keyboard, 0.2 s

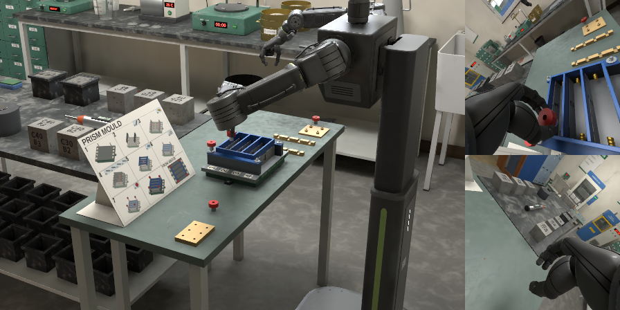R 149 734 2536, 1 100 0, -97 1 24, 27, tips 12 19 105, 20 59 105, 5 60 105, -8 34 55, -18 33 50. L -12 854 2093, 0 100 -1, 14 -1 -99, 24, tips 13 -21 104, 20 -58 105, 5 -58 105, -8 -34 48, -18 -34 43. Base. Camera 1815, 0 41 91, 100 1 0

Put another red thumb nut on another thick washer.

L> d5 f2 w49 q5 x15
